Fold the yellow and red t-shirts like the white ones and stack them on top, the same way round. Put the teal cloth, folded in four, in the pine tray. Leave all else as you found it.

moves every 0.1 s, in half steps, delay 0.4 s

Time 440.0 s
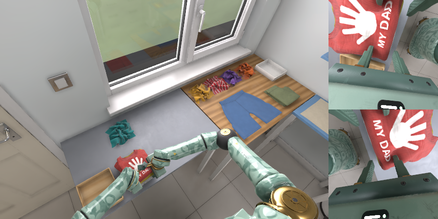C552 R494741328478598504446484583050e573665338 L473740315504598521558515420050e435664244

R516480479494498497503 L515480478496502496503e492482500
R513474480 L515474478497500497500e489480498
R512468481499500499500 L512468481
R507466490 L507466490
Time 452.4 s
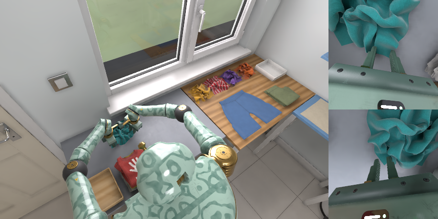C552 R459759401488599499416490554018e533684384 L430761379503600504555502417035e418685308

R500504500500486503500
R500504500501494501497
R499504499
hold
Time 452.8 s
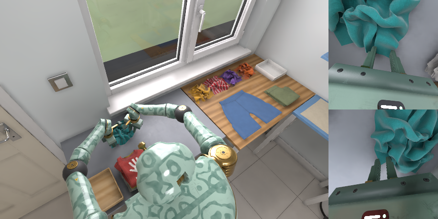C552 R459760402485599496406487532015e533684383 L430761379503600504555502417035e418685308

hold
hold
hold
hold
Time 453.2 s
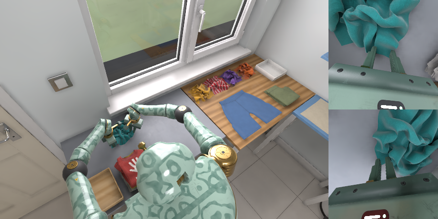C552 R458761402484599495404486525012e533685383 L430761379503600504555502417035e418685308

R500502500
R500504500499502499500
R500504500
R499504499
R500504497
R500504497
hold
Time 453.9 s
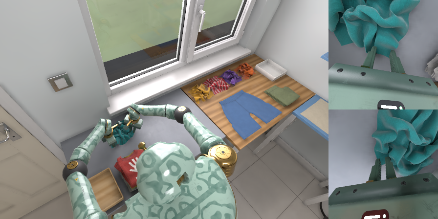C552 R458762402485599495405486526012e532685383 L430761379503600504555502417035e418685308

R500504500
R497504500500500500506
hold
R494502500500498500511
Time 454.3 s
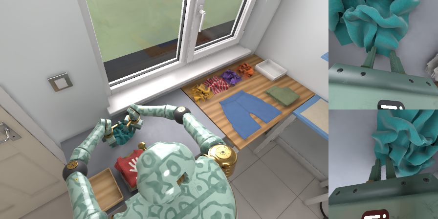C552 R458763402485599495405486527012e532686382 L430761379503600504555502417035e418685308

R493502502
R493502502500500500517
R494502500
R494504500500500497507
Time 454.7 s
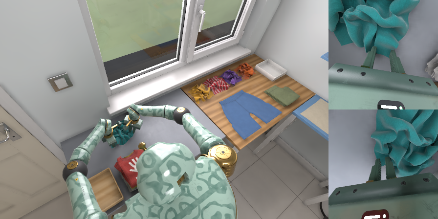C552 R458763402485599495405487527013e531686382 L430761379503600505555502417035e418685308

R492504500498500496500
R494504500497498492500
R497504500497498489497
R499504499497498489500
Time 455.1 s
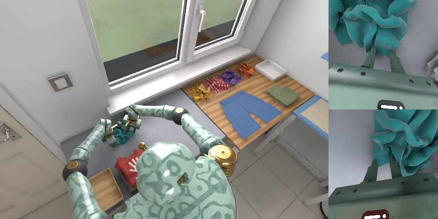C552 R456763403485599495404487526036e529686381 L430761379503600505555502417035e418685308

R500504497497500489500
R500504497497500492500
hold
R501502499
